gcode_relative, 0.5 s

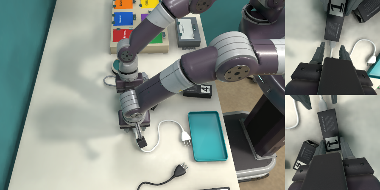R 578 11 829, 1 33 -95, 100 -5 0, 46. L 577 121 850, -1 -18 -98, -100 5 0, 46. Camera 599 512 1644, -7 -55 -83, -99 14 -1

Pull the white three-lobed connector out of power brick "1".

T1 G91 G1 X0.0 Y0.0 Z0.0 A0.0 B0.0 C0.0 S35.6
T2 G91 G1 X-1.0 Y-1.2 Z-30.1 A0.2 B0.5 C0.5 S46.1
